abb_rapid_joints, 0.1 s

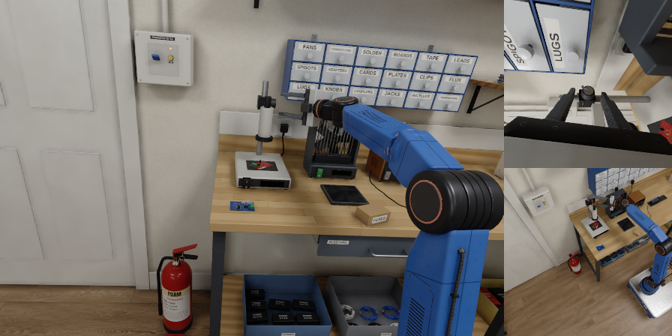R joints 85 8 80 77 34 17, 496 -900 280, 61 -78 -11, -1 14 -99, 63. Camera 710 260 508, -9 -91 -40, -99 6 8
MoveAbsJ [84.7,8.5,80.3,76.5,33.6,16.6], vmax, fine, tool0;
g_MoveTo 62.6;

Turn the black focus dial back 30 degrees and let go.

MoveAbsJ [87.1,4.7,84.3,77.3,36.0,15.5], vmax, fine, tool0;
